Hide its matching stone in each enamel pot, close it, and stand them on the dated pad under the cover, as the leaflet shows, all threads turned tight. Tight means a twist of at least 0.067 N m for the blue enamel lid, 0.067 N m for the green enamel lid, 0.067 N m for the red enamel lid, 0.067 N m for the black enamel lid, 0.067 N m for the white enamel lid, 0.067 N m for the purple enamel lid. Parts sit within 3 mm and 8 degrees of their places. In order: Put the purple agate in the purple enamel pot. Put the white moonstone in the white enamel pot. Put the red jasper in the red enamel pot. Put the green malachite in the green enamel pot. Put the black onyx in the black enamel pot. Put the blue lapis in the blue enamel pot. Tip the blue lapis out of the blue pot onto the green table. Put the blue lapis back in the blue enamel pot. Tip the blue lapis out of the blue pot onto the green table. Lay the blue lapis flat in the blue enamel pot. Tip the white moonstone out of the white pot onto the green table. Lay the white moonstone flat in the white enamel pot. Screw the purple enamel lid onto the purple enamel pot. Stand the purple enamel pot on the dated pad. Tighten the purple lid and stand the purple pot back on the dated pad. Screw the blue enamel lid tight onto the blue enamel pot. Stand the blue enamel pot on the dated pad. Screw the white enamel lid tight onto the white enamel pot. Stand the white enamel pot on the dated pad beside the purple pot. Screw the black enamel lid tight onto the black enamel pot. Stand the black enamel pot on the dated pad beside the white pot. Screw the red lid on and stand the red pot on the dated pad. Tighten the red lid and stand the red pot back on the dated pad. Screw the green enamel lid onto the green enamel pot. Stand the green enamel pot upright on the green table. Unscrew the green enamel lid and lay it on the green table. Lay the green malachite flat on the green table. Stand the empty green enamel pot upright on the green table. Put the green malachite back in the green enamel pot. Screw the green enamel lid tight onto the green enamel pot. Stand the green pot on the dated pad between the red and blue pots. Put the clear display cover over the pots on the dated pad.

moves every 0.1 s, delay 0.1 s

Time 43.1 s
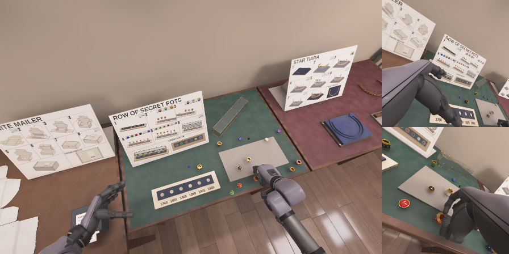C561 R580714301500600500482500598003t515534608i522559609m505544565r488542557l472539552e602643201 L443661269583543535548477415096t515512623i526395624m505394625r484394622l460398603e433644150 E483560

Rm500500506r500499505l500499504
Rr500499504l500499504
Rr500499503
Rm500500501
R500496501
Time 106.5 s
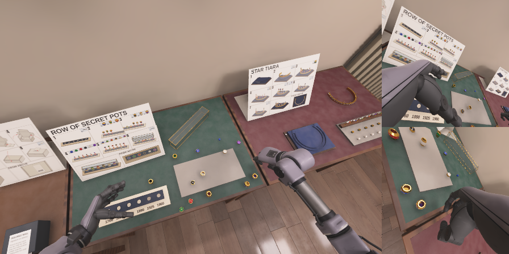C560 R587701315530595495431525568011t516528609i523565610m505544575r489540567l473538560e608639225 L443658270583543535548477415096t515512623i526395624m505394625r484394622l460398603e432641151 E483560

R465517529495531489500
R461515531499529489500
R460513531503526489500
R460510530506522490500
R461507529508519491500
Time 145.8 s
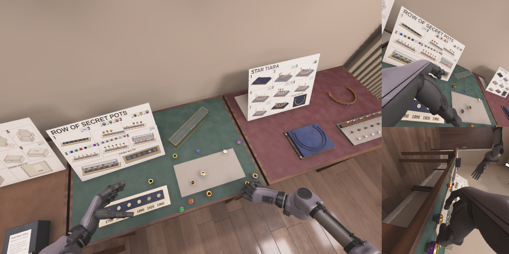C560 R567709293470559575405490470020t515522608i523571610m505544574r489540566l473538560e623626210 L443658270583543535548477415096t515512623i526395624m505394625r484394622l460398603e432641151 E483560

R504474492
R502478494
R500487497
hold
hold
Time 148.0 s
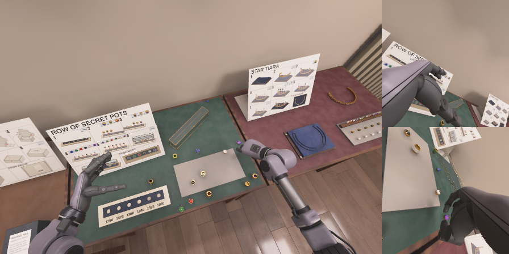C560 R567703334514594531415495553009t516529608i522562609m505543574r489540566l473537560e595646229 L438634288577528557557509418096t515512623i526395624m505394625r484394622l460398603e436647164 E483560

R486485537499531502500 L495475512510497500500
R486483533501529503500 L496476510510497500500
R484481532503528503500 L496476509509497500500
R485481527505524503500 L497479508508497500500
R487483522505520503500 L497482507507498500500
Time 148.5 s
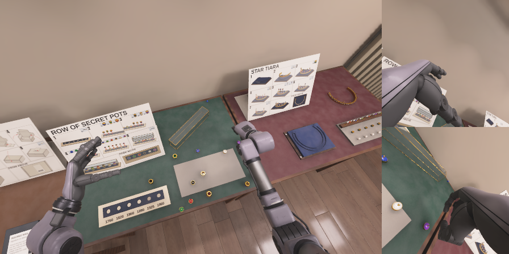C560 R561695352522596519455493589009t516529608i522563610m505543575r489540566l473537560e572650242 L436620295574517565561523424096t515512623i526395624m505394625r484394622l460398603e437649172 E483560

R493490512504512501500 L499489504504499500500
R497496505
hold
hold
B501501500
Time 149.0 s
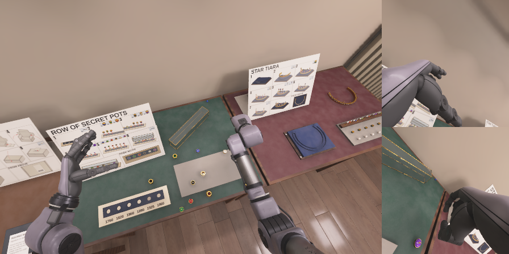C560 R557690358524595519474487596009t516529608i522563610m505543575r489540566l473537560e564649246 L435615297573513567563528427096t515512623i526395624m505394625r484394622l460398603e437650175 E483560

B507502500
B519503500
B533505500
L499498503501500500500 B546508500
B556510500
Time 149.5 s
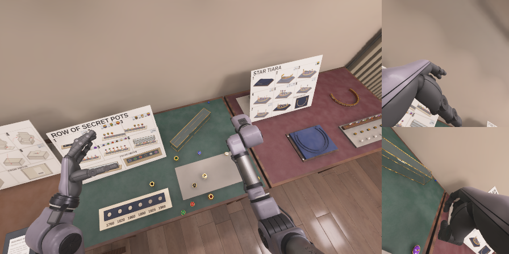C561 R556695364524595519474487596009t516529608i522563610m505543575r489540566l473537560e562654252 L433621304573513567562528427096t515512623i526395624m505394625r484394622l460398603e435655182 E483560

B562512500
B564512500
B563511500
L500501499 B561510500
B553509500
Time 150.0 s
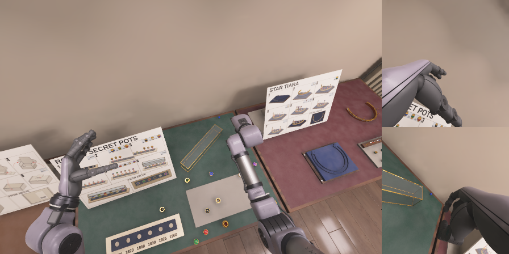C560 R555694362524595519474487596009t516529608i522563610m505543575r489540566l473537560e561653250 L433619301573513567562528427096t515512623i526395624m505394625r484394622l460398603e434654179 E483560

B544508500
B530506500
B517503500
hold
hold
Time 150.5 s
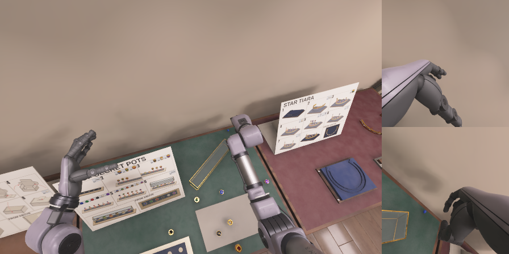C560 R559691358524595519475487596009t516529608i522563610m505543575r489540566l473537560e564650246 L436616299574513566561528426096t515512623i526395624m505394625r484394622l460398603e436651176 E483560

hold
R499500500500500501500
hold
hold
hold
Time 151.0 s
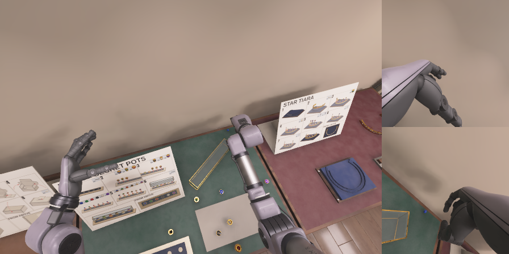C560 R559691357523595519475487596009t516529608i522563610m505543575r489540566l473537560e564650245 L436617298574513566561528426096t515512623i526395624m505394625r484394622l460398603e436651176 E483560

R498504502
R496508504
R495510505
R495510505
R495510505
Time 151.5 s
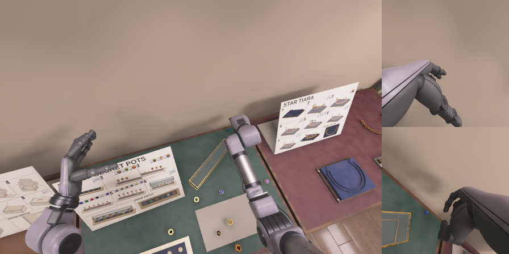C560 R558694359523595519475487596009t516529608i522563610m505543575r489540566l473537560e562650247 L436617298574513566561528426096t515512623i526395624m505394625r484394622l460398603e436651176 E483560

R495510504
R495510504
R496511504
R496510504
R497510504
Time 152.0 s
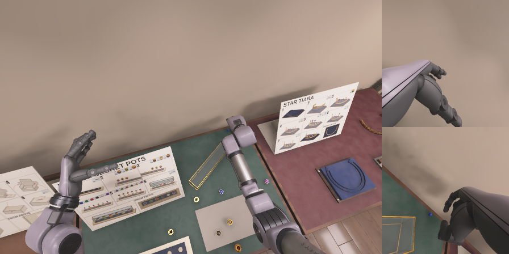C560 R556700361523595519475487596009t516529608i522563610m505543575r489540566l473537560e560649250 L436617298574513566561528426096t515512623i526395624m505394625r484394622l460398603e436651176 E483560

R497511504
R497512503
R497511502
R497511501
R498511501
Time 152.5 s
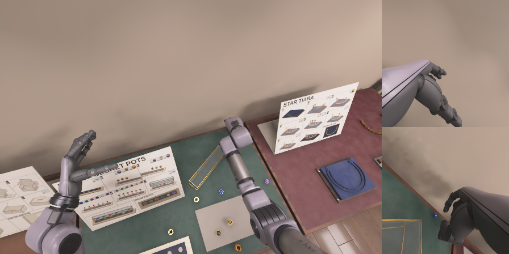C560 R554705362523595519475487596009t516529608i522563610m505543575r489540566l473537560e558648252 L436617298574513566561528426096t515512623i526395624m505394625r484394622l460398603e436651176 E483560

R498511501
R499507501500501500500
hold
hold
hold
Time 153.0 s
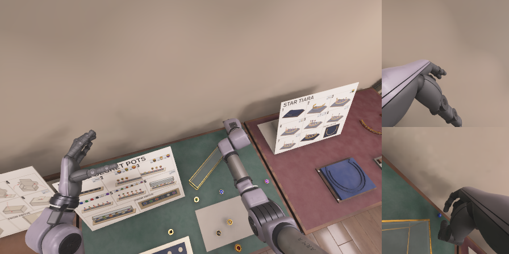C560 R554709363524595519476487596009t516529608i522563610m505543575r489540566l473537560e557648253 L436617298574513566561528426096t515512623i526395624m505394625r484394622l460398603e436651176 E483560

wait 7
R501500500
hold
hold
hold
R500503504501498500500
R501506509501495500500
R501507511501494500500
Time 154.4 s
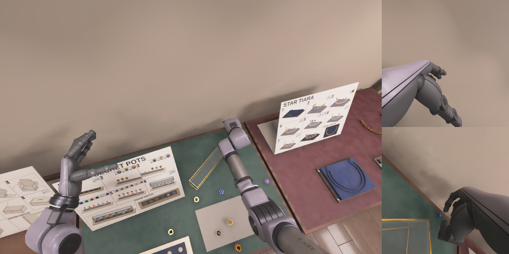C560 R554710364523595520474487596009t516529608i522563610m505543575r489540566l473537560e558647253 L436617298574513566561528426096t515512623i526395624m505394625r484394622l460398603e436651176 E483560

R501506510501495500500
R501507507501497500500
R502508505501498500500
R502509504
R502509503
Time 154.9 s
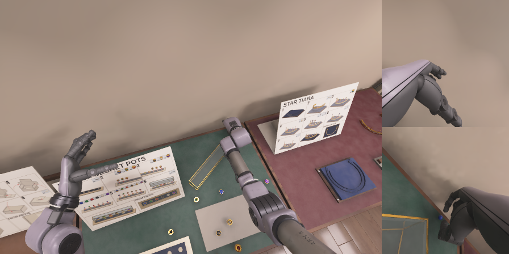C560 R555714368522595523468485593009t516529608i522563610m505543575r489540566l473537560e558645259 L436617298574513566561528426096t515512623i526395624m505394625r484394622l460398603e436651176 E483560

R501508502
R501508502
R501505502
R501503502
R500502500
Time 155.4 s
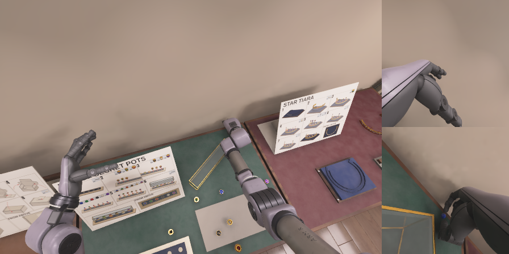C560 R555717370522595523467485593009t516529608i522563610m505543575r489540566l473537560e557643263 L436617298574513566561528426096t515512623i526395624m505394625r484394622l460398603e436651176 E483560

hold
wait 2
Rt500502500i500498500
Rt500505500i500495500
Rt500505500i500495500
Ri500495500
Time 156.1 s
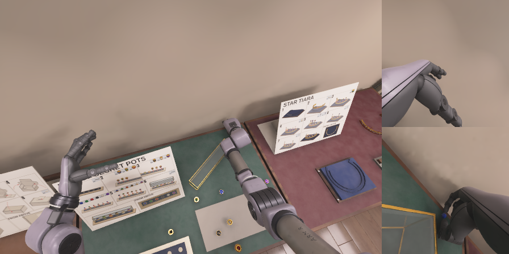C560 R555718369522595523467485593006t516531608i522561610m505543575r489540566l473537560e557643263 L436617298574513566561528426096t515512623i526395624m505394625r484394622l460398603e436651176 E483560

Rt500502500i500495500
Rt500502500i500495500
Rt500498500i500499500
Rt500501499i500498498m500500499r500500499l500501499
Rt501503498i500498498m500500497r500500497l500500498
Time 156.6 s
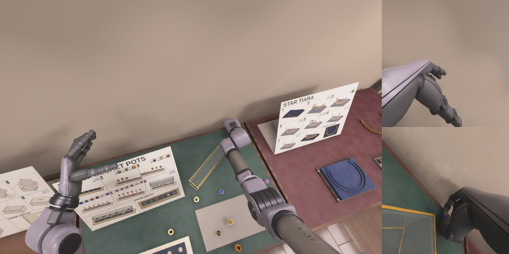C560 R555717369522595523467485593001t515534609i522555610m505543575r489540566l473537560e557643263 L436617298574513566561528426096t515512623i526395624m505394625r484394622l460398603e436651176 E483560

Rt501505498i500497498l500500497
Ri500497499m500500497r500500497
Rm500500497r500500497l500500498
Rm500500497l500501498
Rt500503499m500500497r500501498
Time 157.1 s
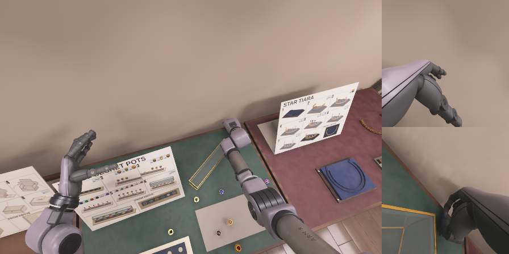C560 R555717369522595523467485593000t516534608i522555610m505544570r489540561l473537556e557643263 L436617298574513566561528426096t515512623i526395624m505394625r484394622l460398603e436651176 E483560

R500497500
R500493499m500501498r500501499l500501499
R501488497
R502484496
R502478495
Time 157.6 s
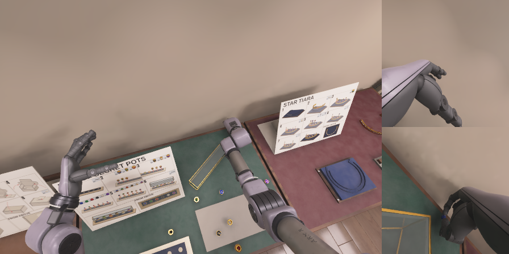C560 R555715369522595523467485593001t515534608i522555610m505544567r488541559l473539554e558644261 L436617298574513566561528426096t515512623i526395624m505394625r484394622l460398603e436651176 E483560

R502473493
R503469491
R504469490499500501500
R507485488498500504500
R510505484496500507500
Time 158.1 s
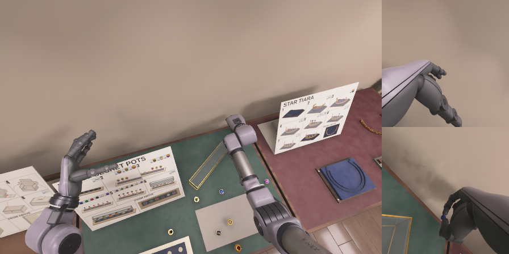C560 R556701365521595523468485593001t515534608i522555610m505545567r488541559l473539554e562648252 L436617298574513566561528426096t515512623i526395624m505394625r484394622l460398603e436651176 E483560

R513517478494500509500
R515518475494500511500t501504498i500496498l500500499
R515518471493500513500
R515518468493499514500
R514518464492499516500
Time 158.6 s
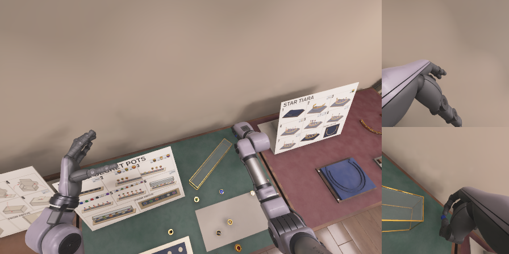C560 R562707353505599514470488595001t515534608i522555610m505545567r488541559l473539553e573650244 L436617298574513566561528426096t515512623i526395624m505394625r484394622l460398603e436651176 E483560

R513516461491499517500
R510513459491499517500
R507510458491499518500
R504507458491498518500
R503504460491498517500
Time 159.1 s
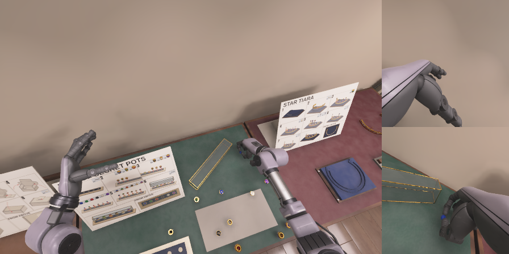C560 R566715332476597500471493595001t515534608i522555610m505545567r488541559l473539553e591648232 L436617298574513566561528426096t515512623i526395624m505394625r484394622l460398603e436651176 E483560

R501501463492498516500
R499499465492499516500
R498497469492499514500
R498496474493499512500
R499497485496499507500
